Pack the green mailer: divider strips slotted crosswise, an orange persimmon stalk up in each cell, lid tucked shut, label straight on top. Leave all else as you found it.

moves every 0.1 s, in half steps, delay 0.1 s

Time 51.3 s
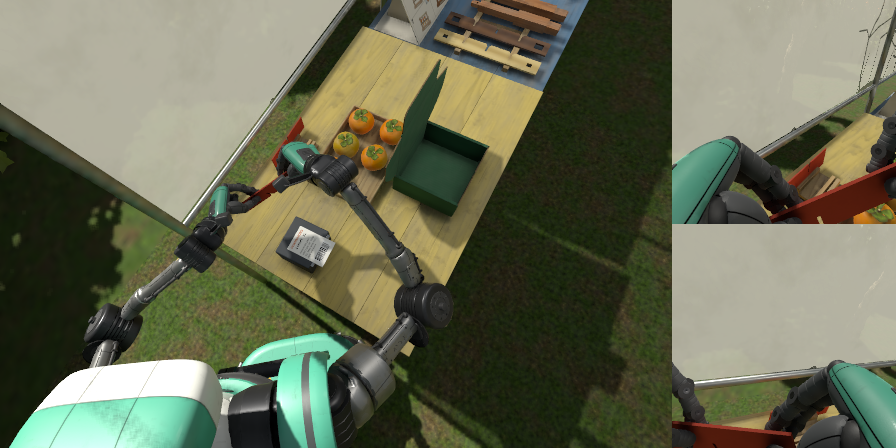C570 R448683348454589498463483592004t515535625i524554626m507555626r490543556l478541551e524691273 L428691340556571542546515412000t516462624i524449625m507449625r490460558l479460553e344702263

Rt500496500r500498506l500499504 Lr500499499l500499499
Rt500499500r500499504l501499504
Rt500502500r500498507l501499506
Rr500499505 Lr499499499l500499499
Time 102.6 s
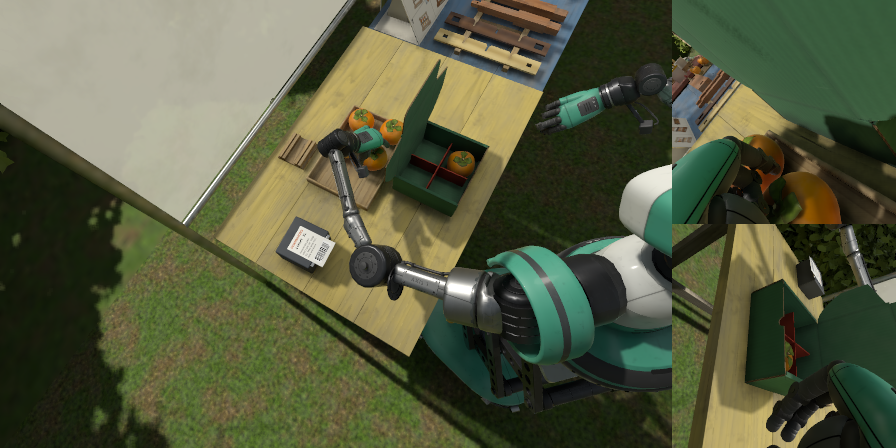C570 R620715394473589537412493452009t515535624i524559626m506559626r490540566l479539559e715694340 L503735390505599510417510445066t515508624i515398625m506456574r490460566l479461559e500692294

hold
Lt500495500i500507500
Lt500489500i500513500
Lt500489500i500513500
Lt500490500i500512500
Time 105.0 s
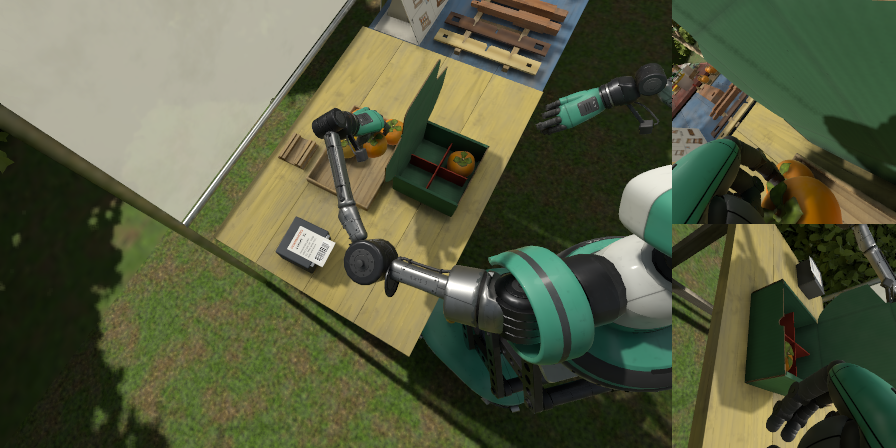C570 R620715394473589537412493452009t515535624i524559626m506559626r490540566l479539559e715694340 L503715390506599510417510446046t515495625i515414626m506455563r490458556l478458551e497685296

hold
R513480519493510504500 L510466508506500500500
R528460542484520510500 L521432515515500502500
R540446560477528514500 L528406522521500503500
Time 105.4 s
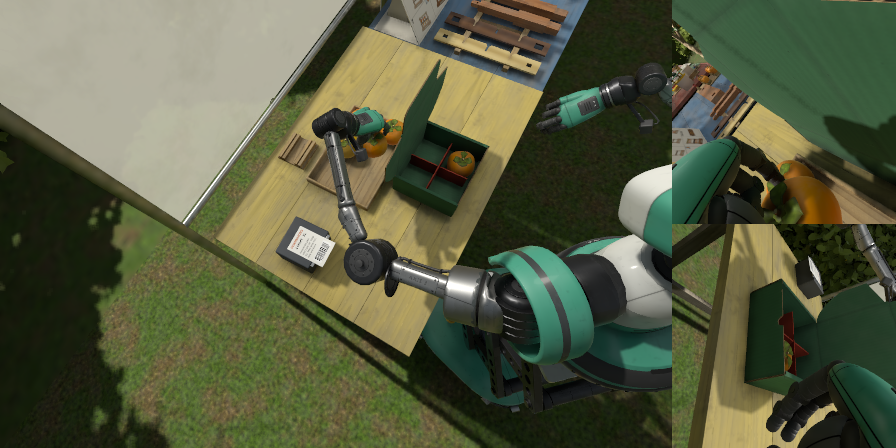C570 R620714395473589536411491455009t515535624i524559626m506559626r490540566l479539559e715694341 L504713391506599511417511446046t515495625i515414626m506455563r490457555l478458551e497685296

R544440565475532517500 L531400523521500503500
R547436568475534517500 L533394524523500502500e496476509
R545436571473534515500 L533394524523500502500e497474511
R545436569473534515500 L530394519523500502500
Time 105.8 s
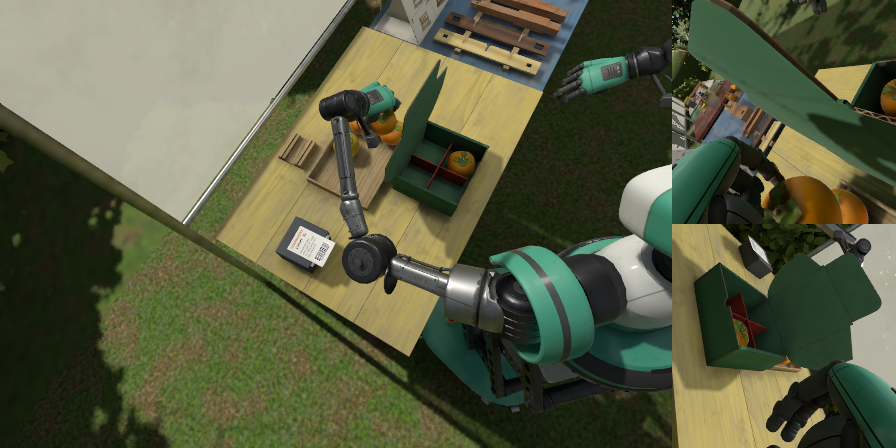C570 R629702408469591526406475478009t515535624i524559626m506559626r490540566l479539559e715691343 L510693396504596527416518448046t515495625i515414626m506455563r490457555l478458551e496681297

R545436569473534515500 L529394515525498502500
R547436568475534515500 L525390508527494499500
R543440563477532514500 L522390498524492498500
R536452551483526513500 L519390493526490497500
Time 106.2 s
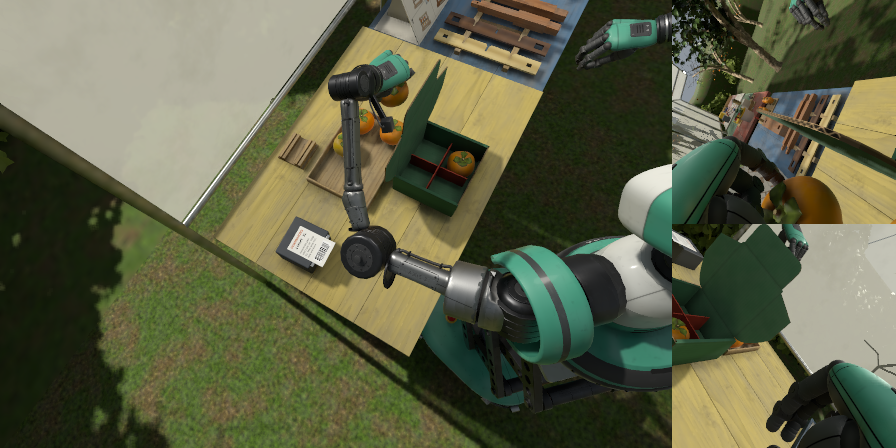C570 R640687424463592515408461511009t515535624i524559626m506559626r490540566l479539559e711685349 L516668400502589545418527450046t515495625i515414626m506455563r490457555l478458551e496675299

R526466537486518510500 L517390487526488495500
R513482519493510504500 L515390479527484491500e489480480
R504492507 L520394472526480487500
L538408470522478482500
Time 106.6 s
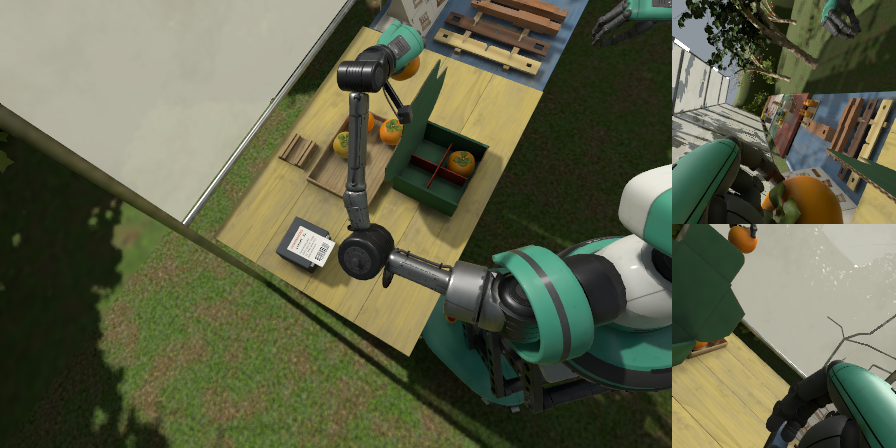C570 R644681431459591511413458524009t515535624i524559626m506559626r490540566l479539559e709683351 L520645398500579561425540448046t515496625i515414626m506455563r490457555l478458551e494671296

L559432472517478479500
L582474489506486484500
L597514508494496493500
L600542519488506501500
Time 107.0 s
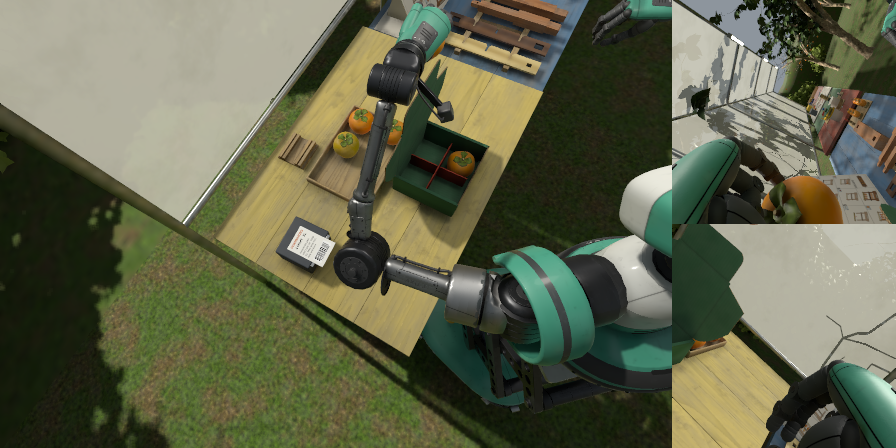C570 R644681431460591511413458524009t515535624i524559626m506559626r490540566l479539559e709683351 L530634394501574568437553443046t515496625i515414626m506455563r490457555l478458551e493671294

L596554518486510504500
L590562514485512506500
L587566510484514508500
L584568507484516510500
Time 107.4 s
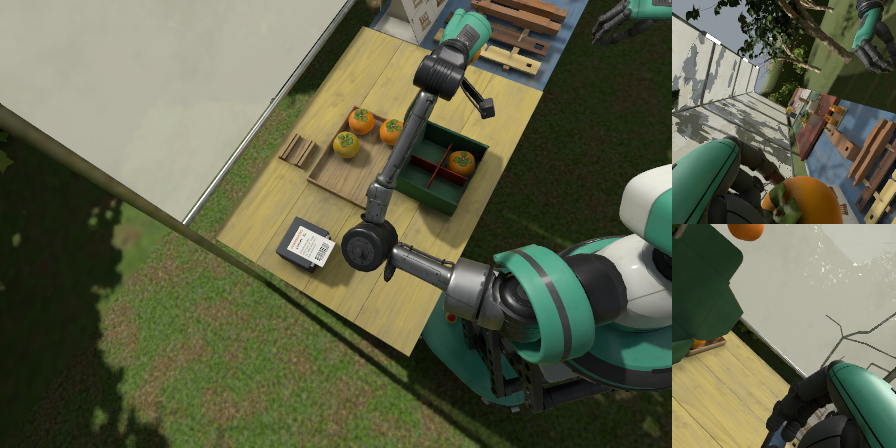C570 R644681431460591511412458524009t515535624i524559626m506559626r490540566l479539559e709683351 L551645397503580560432546442046t515496625i515414626m506455563r490457555l478458551e497673303

L582572504482516511500
L579576500482516509500
L575578495482516509500e522514527
L572582490482516509500e521514524
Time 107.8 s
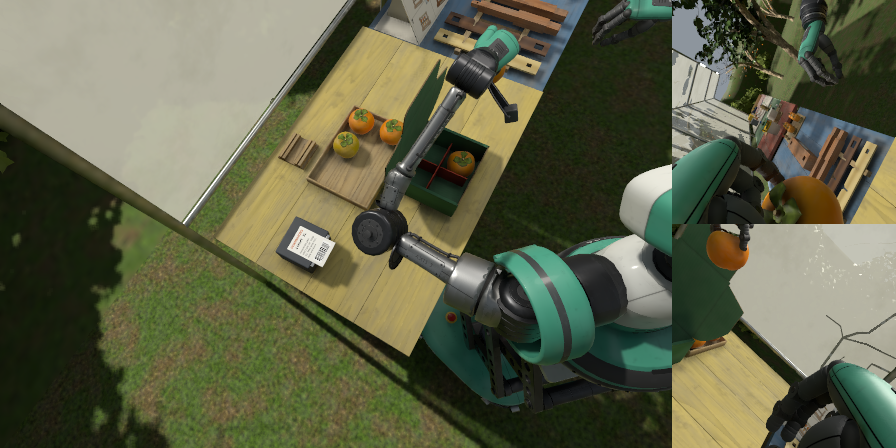C570 R644681431460591511412458524009t515535624i524559626m506559626r490540566l479539559e709683351 L568661398502587549423533445046t515496625i515414626m506455563r490457555l478458551e503676310

L568582484482516509500
L565584479482516509500
L562586478482516509500
L562584478482516509500
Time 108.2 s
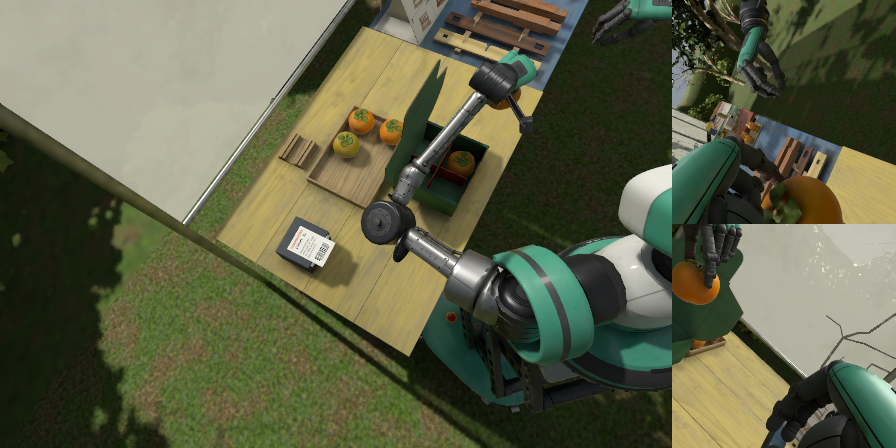C570 R644681431460591511412458524009t515535624i524559626m506559626r490540566l479539559e709683352 L582679394501593537415520451046t515496625i515414626m506455563r490457555l478458551e508680315

L560582478481516507500
L549568481485514506500
L535550485489510505500
L518524491
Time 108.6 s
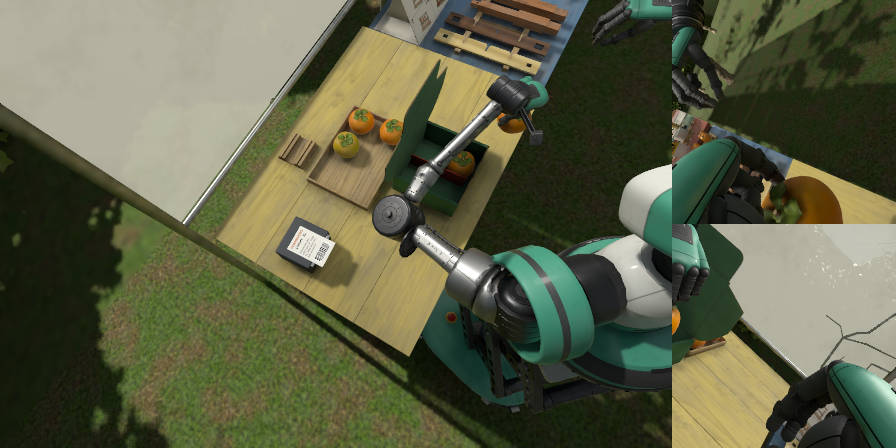C570 R644681431460591511412458524009t515535624i524559626m506559626r490540566l479539559e709683352 L595698389498597524409508460046t515496625i515414626m506455563r490457555l478458551e515686319

L507506496
hold
hold
hold
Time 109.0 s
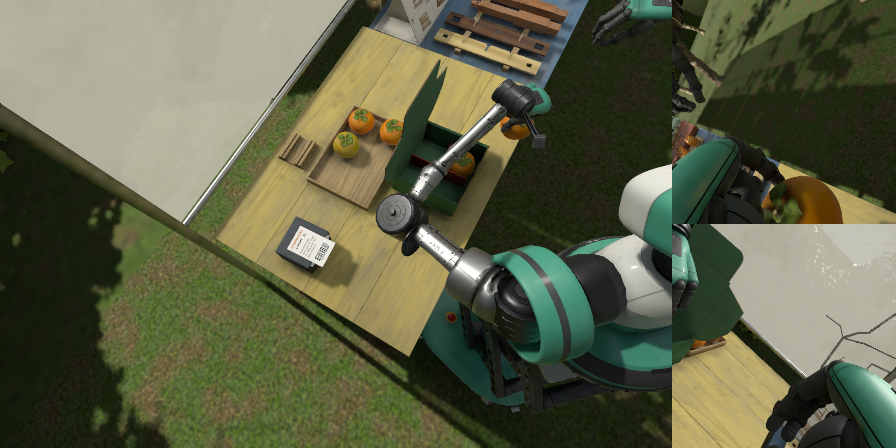C570 R644681431460591511412458524009t515535624i524559626m506559626r490540566l479539559e709683351 L597700389498597522408507461046t515496625i515414626m506455563r490457555l478458551e515686320

B500497504
B501493511
B502488520
L502498501498500501500 B503484528
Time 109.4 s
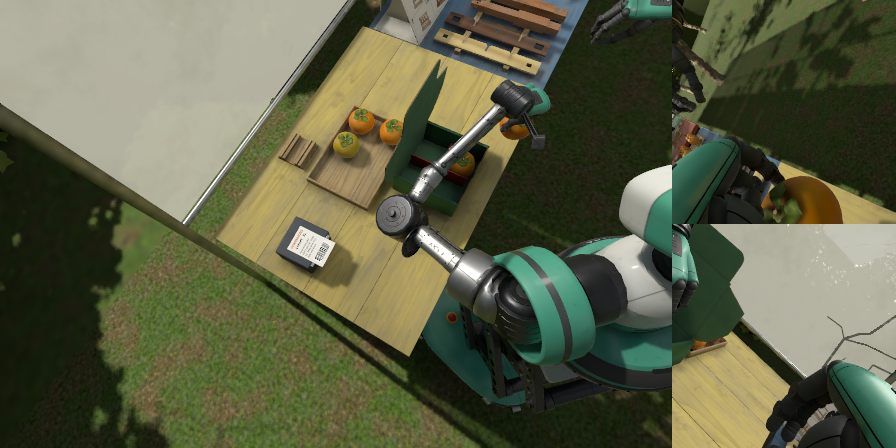C570 R643681431460591511412458523009t515535624i524559626m506559626r490540566l479539559e709683353 L596700388498597523409507459046t515496625i515414626m506455563r490457555l478458551e516686319

B504479536
B505474543
B506470551
B507467558
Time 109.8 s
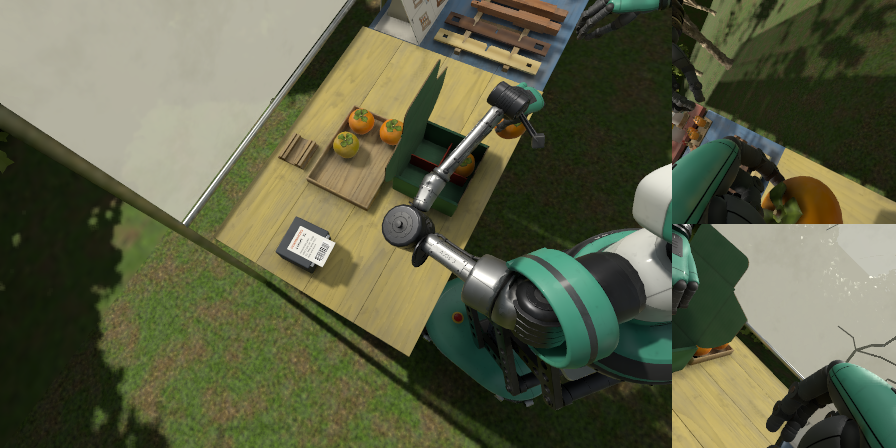C570 R633681438459591506410458512009t515535624i524559626m506559626r490540566l479539559e708683370 L591700390495598521414507449046t515496625i515414626m506455563r490457555l478458551e521686310

L502498499 B507463564
R500500500 B508460568
B509457573
B510455578
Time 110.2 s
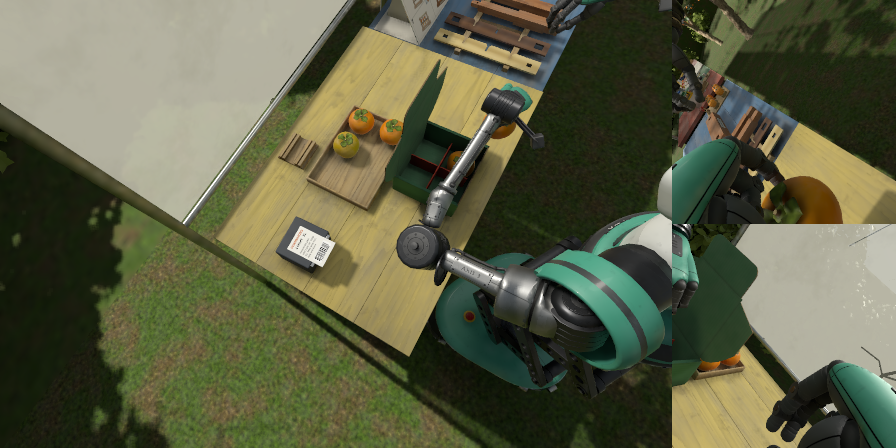C570 R615681445458591498409458495009t515535624i524559626m506559626r490540566l479539559e701683394 L584700390491598520426507434046t515496625i515414626m506455563r490457555l478458551e530686298

B510453582
B511452584
B511450585
B512450586
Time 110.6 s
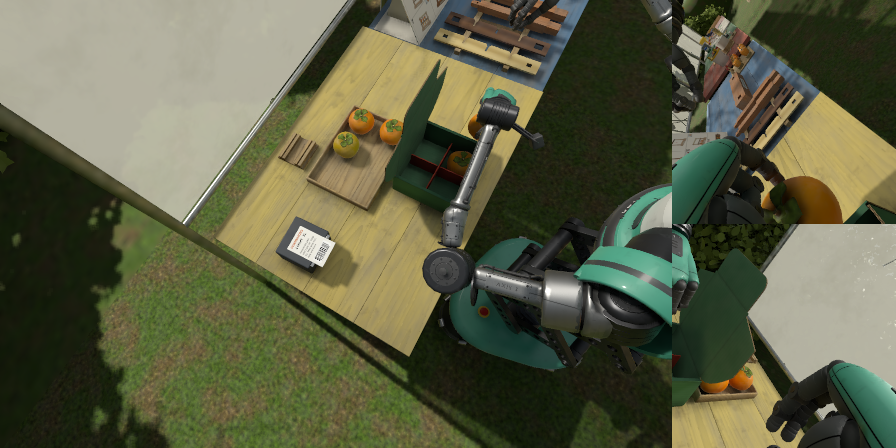C570 R595681449459591489412458477009t515535624i524559626m506559626r490540566l479539559e691683414 L575700389487598518441507420046t515496625i515414626m506455563r490457555l478458551e540686289

B512450586
B511451585
B510451584
B510453582
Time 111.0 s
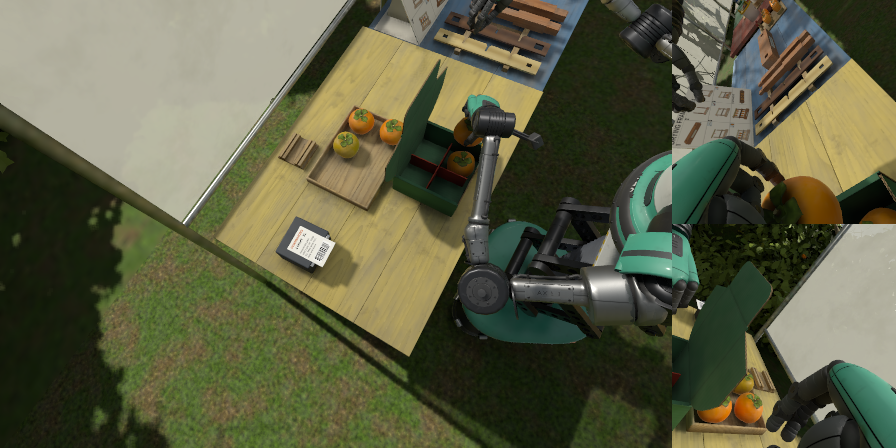C570 R566681449464591478422458453009t515535624i524559626m506559626r490540566l479539559e666683444 L564700385483598513466507406046t515496625i515414626m506455563r490457555l478458551e561686278

B510455579
B510457574
B509459569
B508463564
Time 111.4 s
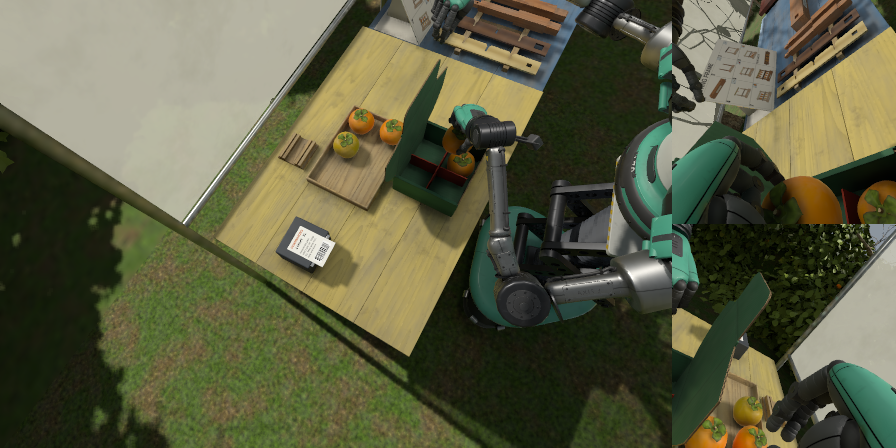C570 R544681442470591471435458437009t515535624i524559626m506559626r490540566l479539559e643683459 L557700380480598509488507401046t515496625i515414626m506455563r490457555l478458551e576686274

B506467558
B506470551
B505474544
B504478537
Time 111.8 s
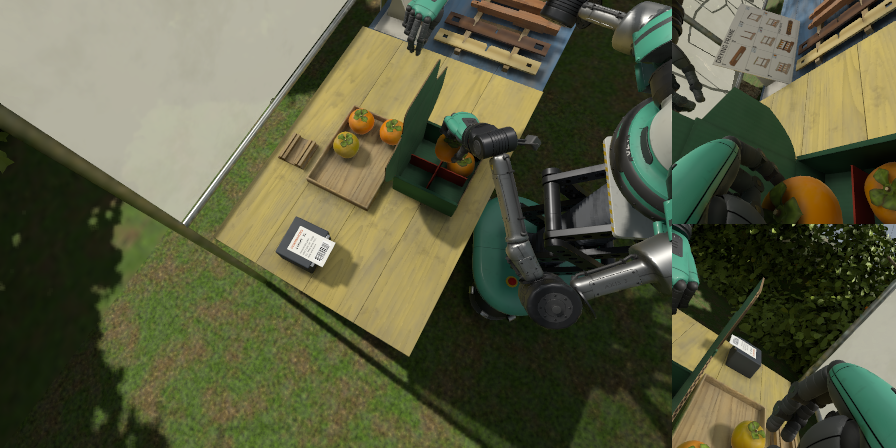C570 R531681435474591467445458428009t515535624i524559626m506559626r490540566l479539559e629683466 L553700375479598506502507400046t515496625i515414626m506455563r490457555l478458551e586686274

B502483529
B502488521
B501493512
hold
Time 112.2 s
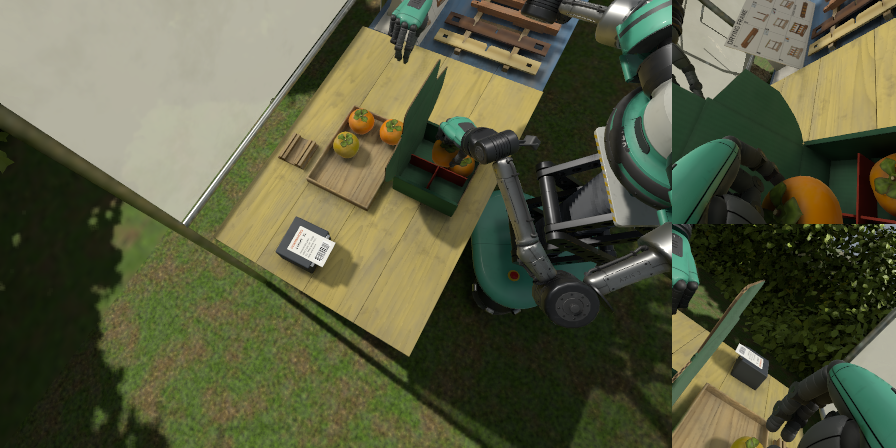C570 R524681430477591465451458423009t515535624i524559626m506559626r490540566l479539559e619683469 L550700372479598504511507401046t515496625i515414626m506455563r490457555l478458551e593686274

hold
hold
hold
hold
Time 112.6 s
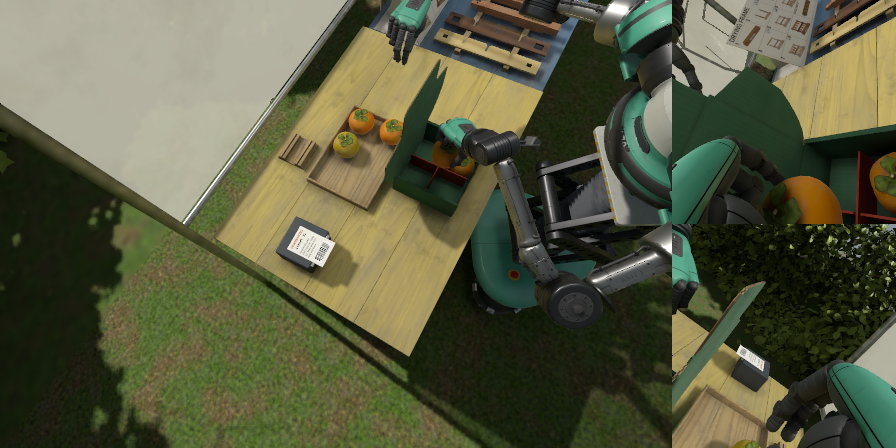C570 R523681429478591465452458423009t515535624i524559626m506559626r490540566l479539559e618683469 L550700372479598504512507401046t515496625i515414626m506455563r490457555l478458551e593686274

L477520498500498500500
L453542496500496500500
L447550493500496500500
L457538495
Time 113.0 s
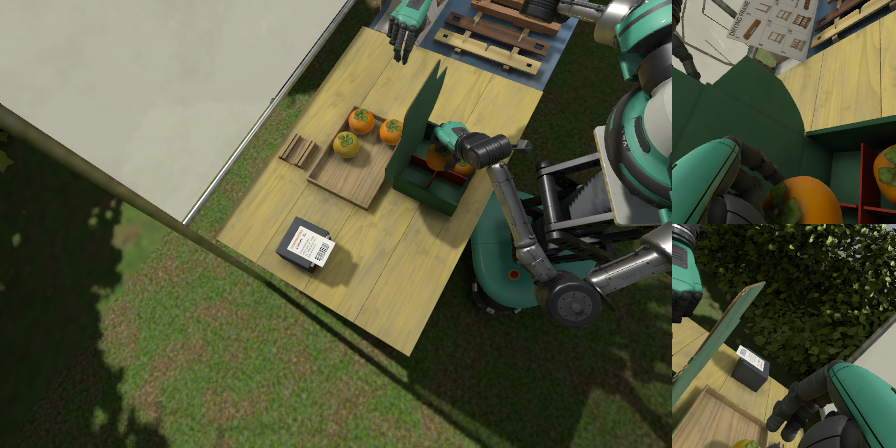C570 R523681429478591465452458423009t515535624i524559626m506559626r490540566l479539559e618683469 L546704372479598504513507401046t515496625i515414626m506455563r490457555l478458551e593687275

L477520498
L494506500
hold
hold
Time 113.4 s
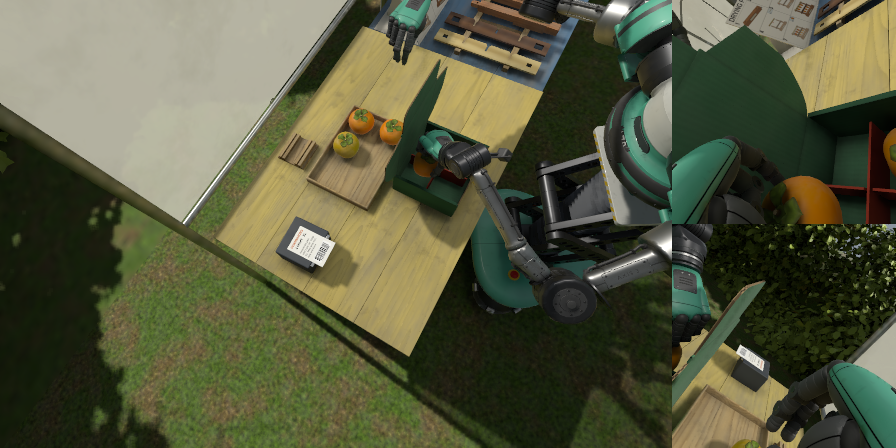C570 R523681429478591465452458423009t515535624i524559626m506559626r490540566l479539559e618683469 L539710371479598504514507401046t515496625i515414626m506455563r490457555l478458551e593689277

hold
hold
L482510511500498500500
L464524520
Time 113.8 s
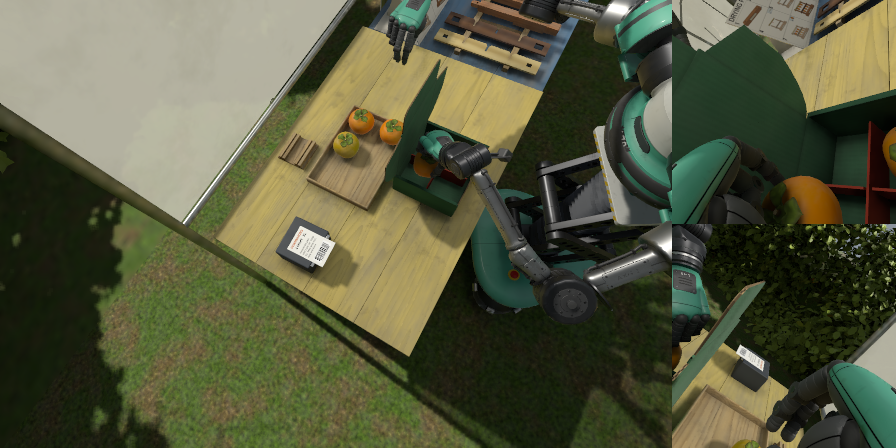C570 R523681429478591465452458423009t515535624i524559626m506559626r490540566l479539559e618683469 L538711372479598504515507401046t515496625i515414626m506455563r490457555l478458551e593689278

L466540519
L480550511
L495558503
L500558500
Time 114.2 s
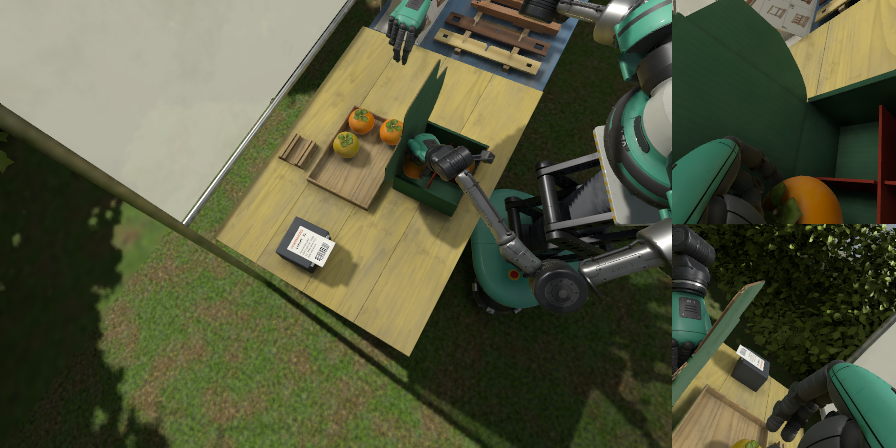C570 R523681429478591465452458423009t515535624i524559626m506559626r490540566l479539559e618683469 L533719375479598504515507401046t515496625i515414626m506455563r490457555l478458551e593691282

L502552499
L502542499
L502536501
L500530500
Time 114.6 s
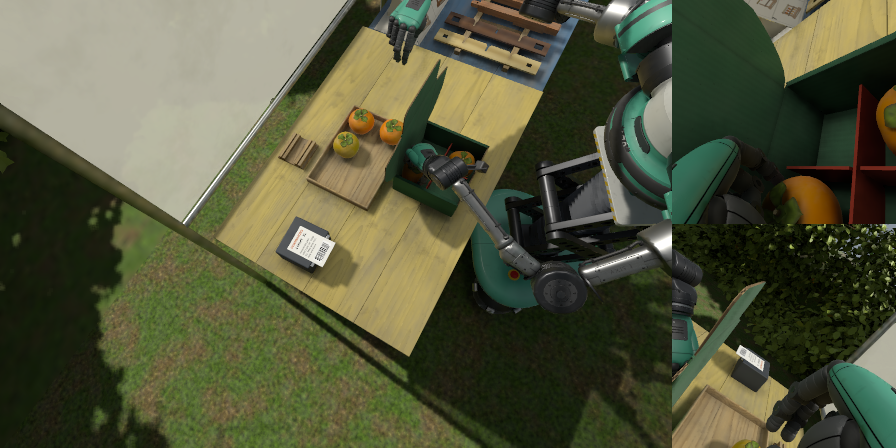C570 R523681429478591465452458423009t515535624i524559626m506559626r490540566l479539559e618683469 L533730375479598504515507401046t515496625i515414626m506455563r490457555l478458551e595696282

L502528499
L502524499
L502514499
L502506499498500501500
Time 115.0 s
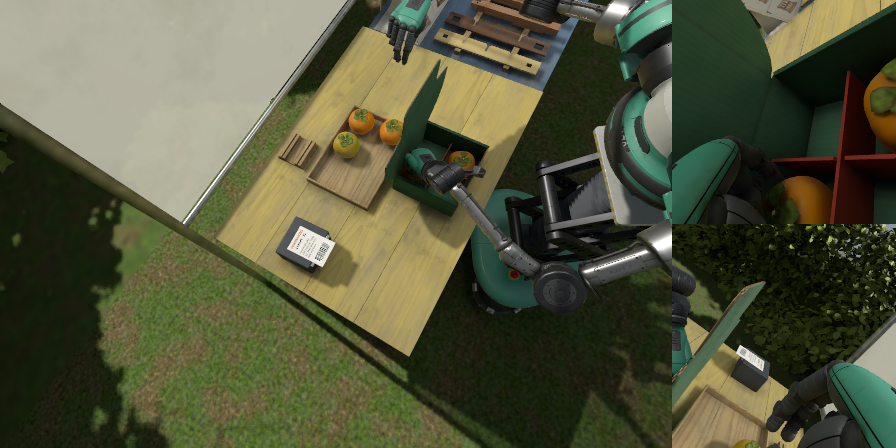C570 R523681429478591465452458423009t515535624i524559626m506559626r490540566l479539559e618683469 L533735375478598504515507401046t513496625i514414625m506455563r490457555l478458551e596698282

hold
hold
L500498500500500500500
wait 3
L500498500
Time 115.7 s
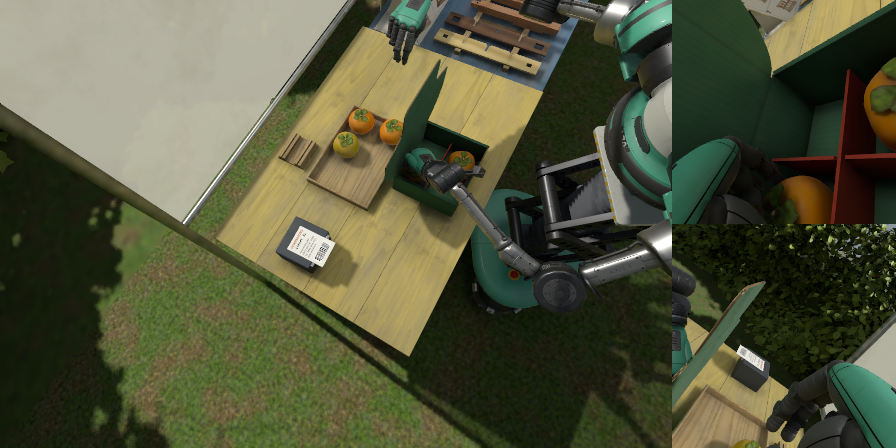C570 R523681429478591465452458423009t515535624i524559626m506559626r490540566l479539559e618683469 L533735375478597504515507401046t514496625i514414626m506455563r490457555l478458551e596698282

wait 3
Lt502484499i501515499
Lt501492500i501507500
Lt499500500i500499500
Lt499501500
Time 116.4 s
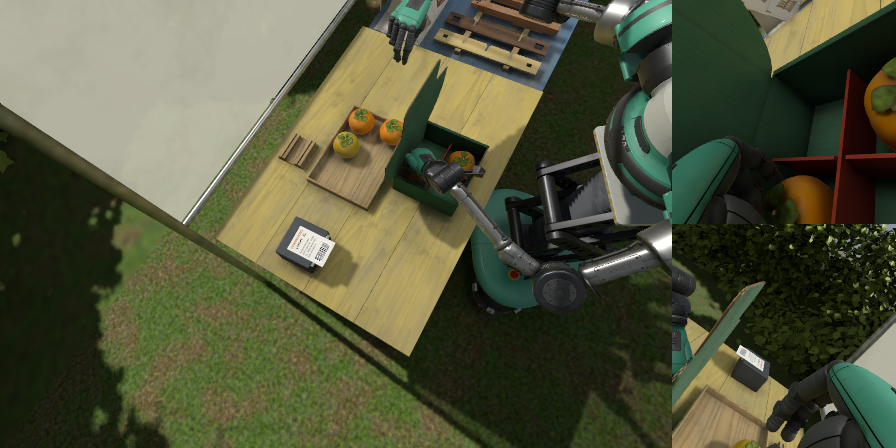C570 R523681429478591465452458423009t515535624i524559626m506559626r490540566l479539559e618683469 L533735375478597503515507401047t515496625i515414625m506455563r490457555l478458551e596698283

Lt500501500i500499500
L502500499t500502500i500498500
Lt500502500i500497500
Lt499502500
Lt499502500i500499500
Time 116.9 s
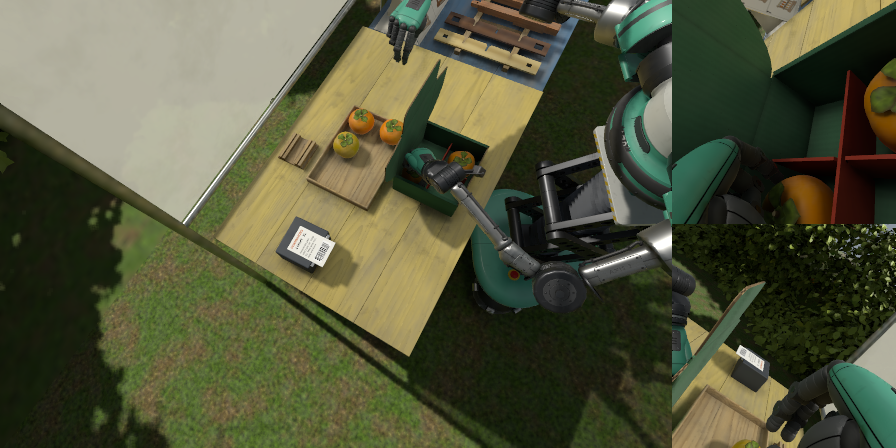C570 R523681429478591465452458423009t515535624i524559626m506559626r490540566l479539559e618683469 L533735375478597504515507401051t515499625i515410625m506455563r490457555l478458551e596698282

Lt499502500
Lt499503500
hold
hold
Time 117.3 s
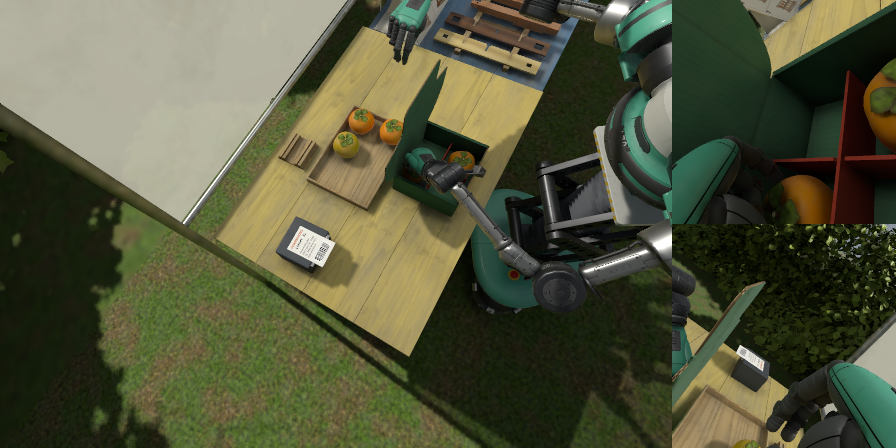C570 R523681429478591465452458423009t515535624i524559626m506559626r490540566l479539559e618683469 L533735375478597503515507401052t514499625i515409625m506455563r490457555l478458551e596698282

R498502499 L499496498
R482524494505508495500t500494500i500506500m500505500 L501480498
R463548491508516490500t500489500i500511500m500511500 L503460497499500498500t499503500
R447568489511522487500t500484500i500516500m500516500 L509442496
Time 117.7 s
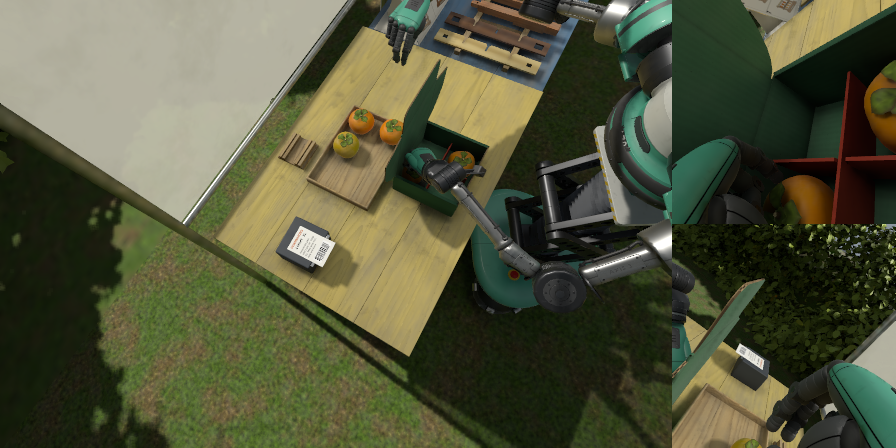C570 R522683429478591466450460423010t515534624i524559626m506560626r490540566l479539559e617683469 L533734375478597503515507401052t515500625i515409625m506455563r490457555l478458551e596698282

R439576487512526484500t500482500i500518500m500518500 L515432488501500498500
R436580486514528484500t500483500i500516500m500516500 L519432468506498498500
R436582486516528483500 L517440446510494497500
R436580486517528485500 L508462419517488495500t500499499i500497500m500501505r500501502l500501501
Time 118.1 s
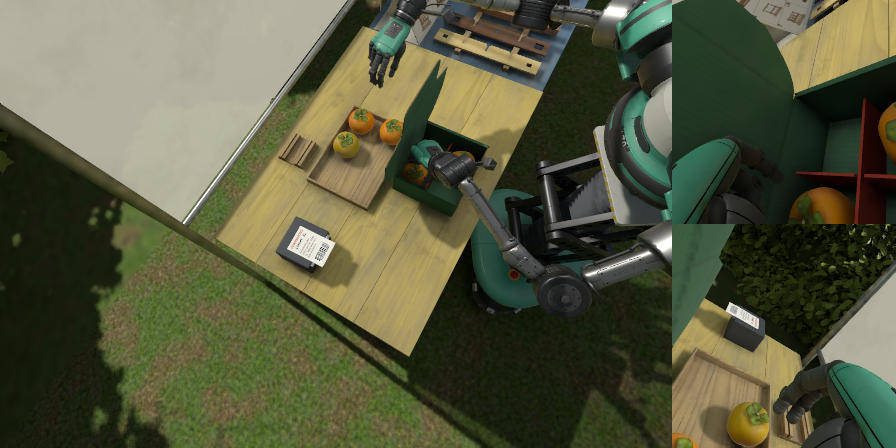C570 R510699427484596477433472431050t515515625i524580626m506580626r490540566l479539559e611684463 L536721372479598505516508402055t514502625i515409625m506455563r490457555l478458551e595694278

R437576488515528486500 L497484400526482495500t501498499m500500506r500502506l501502505
R447564489512522489500 L492498389530480494500m500500506r500502504l500502504
R463546491508516492500 L491500387530480494500m500500506r500502507l501502506
R481524497505510497500 L492500389528480495500m500501505
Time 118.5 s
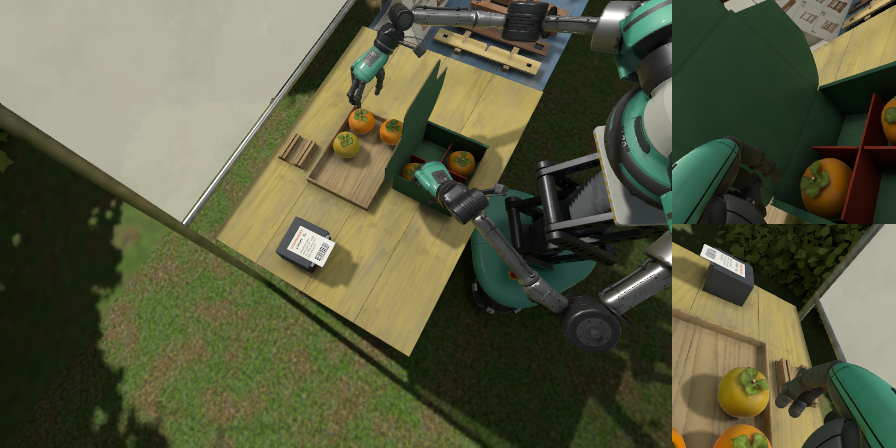C570 R498715425492599489420487442060t515509625i524584626m506585626r490540566l479539559e601683452 L536716353481596519527524407054t514500624i514407625m506456568r490459560l479460555e606696262

L494498396526480495500m500501504r500500504l501501504e566490437
L494498415521484494500r500500502
L494500437515488496500r500500502
L495502466510494497500
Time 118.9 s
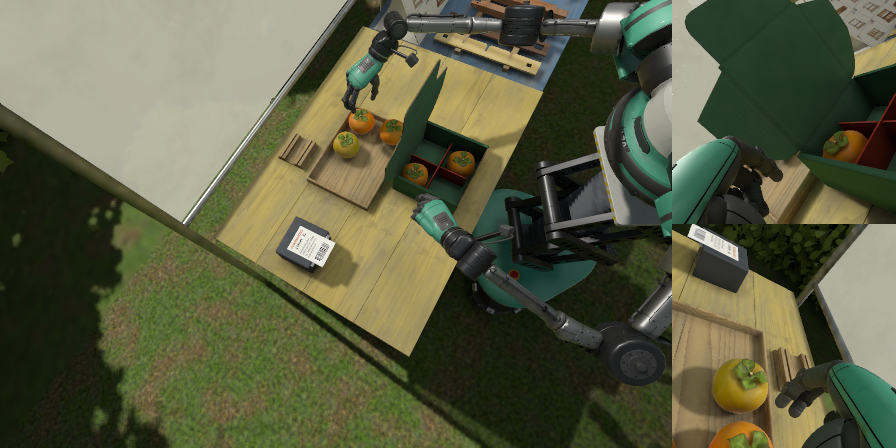C570 R495718425493599491417490445061t515509625i524584626m506585626r490540566l479539559e600683449 L534716331481592535541540418053t515500624i514407625m506457574r490460565l479461559e622694247

R500500500 L499500488
hold
hold
hold
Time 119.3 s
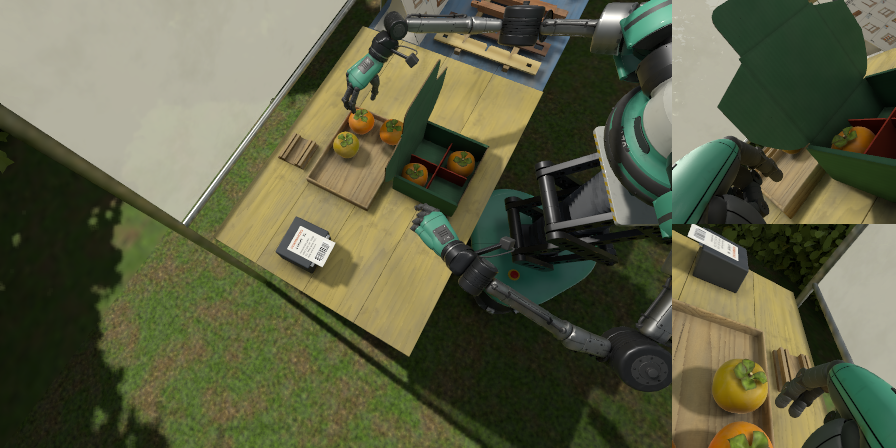C570 R495718425493599491417490445061t515509625i524584626m506585626r490540566l479539559e600683449 L534716328481591538543542420053t515500624i514407625m506457574r490460566l479461559e623694247

Rt501498500i499503500m500495498
Rt500492501i496510501m499481489 L500500500
Rt500484500i494517500m499462468
Rt500482498i494517498m500465459
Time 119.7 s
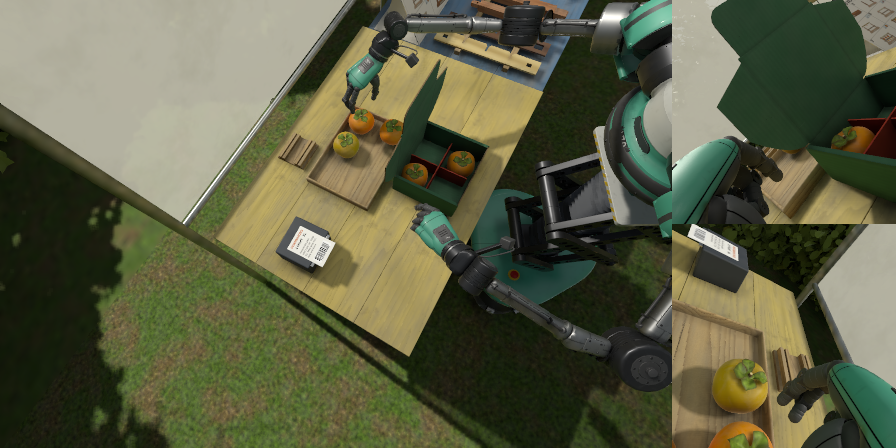C570 R495718425493599491417490445063t515501625i521595627m505564614r490540566l479539559e600683449 L534716328481591537543542420053t515500624i514407625m506457574r490460566l479461559e623694247

Rt500487498i494511497m501480462
hold
Ri498503499m501499491
Rm500500497
